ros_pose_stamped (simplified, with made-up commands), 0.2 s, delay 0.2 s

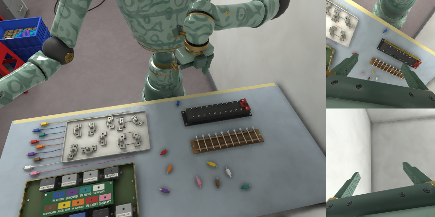R 317 -595 575, 20 39 90, -90 44 0, 110. L 343 -61 294, 0 0 -100, 0 100 0, 110. Base. Camera 699 -335 769, -48 23 -84, 43 90 0
right_pose: {position: {x: 0.3167, y: -0.5952, z: 0.5749}, orientation: {x: -0.117, y: 0.191, z: 0.515, w: 0.827}}
right_gripper: {position: 0.1100}
left_pose: {position: {x: 0.3429, y: -0.0609, z: 0.2941}, orientation: {x: 0.000, y: -1.000, z: 0.000, w: 0.000}}
left_gripper: {position: 0.1100}
base: {forward: 0.0000, left: 0.0000, turn_left: 0.000}

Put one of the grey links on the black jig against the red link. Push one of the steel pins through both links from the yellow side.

right_pose: {position: {x: 0.4063, y: -0.5083, z: 0.4292}, orientation: {x: -0.167, y: 0.634, z: 0.472, w: 0.590}}
left_pose: {position: {x: 0.3431, y: -0.0609, z: 0.2939}, orientation: {x: 0.000, y: -1.000, z: 0.000, w: 0.000}}
